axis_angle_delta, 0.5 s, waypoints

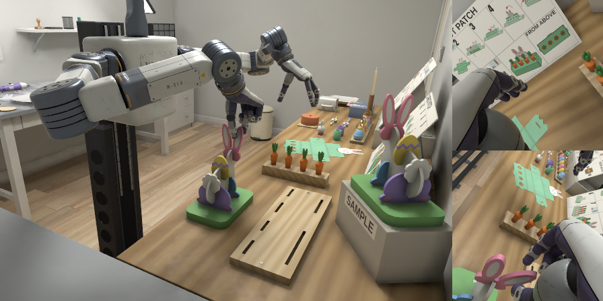R 494 -126 207, -2 5 -100, 13 99 5, 14, tips 15 26 124, 15 68 125, 7 43 72, -10 40 62, -22 39 58. L 536 230 229, 0 0 -100, -100 0 0, 96, tips 15 12 123, 21 -106 124, 4 -106 125, -13 -107 122, -28 -104 102. Camera 855 -882 471, -44 83 -36, 88 47 3

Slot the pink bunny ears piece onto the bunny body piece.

right position: 0.4 -3.2 5.4; rotation: 0.00 0.00 -1.00 12.2; gripper: 1.4; thumb: 0.0 0.0 0.0; index: 0.0 -0.1 0.0; middle: 0.0 0.1 0.2; ring: 0.0 0.0 0.4; little: 0.0 0.0 0.1
left position: 0.0 0.0 0.0
